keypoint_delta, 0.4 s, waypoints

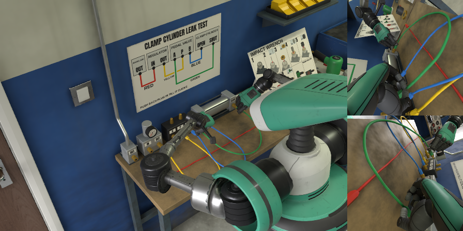R 271 1098 1394, -26 91 32, -77 1 -64, 8, tips 17 30 106, 18 64 107, 6 43 73, -10 40 66, -22 39 58. L 57 1053 1201, -31 88 36, -76 0 -65, 0, tips 17 -38 108, 19 -53 109, 7 -46 62, -10 -44 56, -22 -42 51. Base. Camera 1139, -4 62 78, 100 6 0

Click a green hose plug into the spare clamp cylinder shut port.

R479464471498498501504498509t500500500i500500500m500500500r500501500l501500501 L468500477505499504506499503t502485492i503513492m500500499r500500500l500500500 B500500500
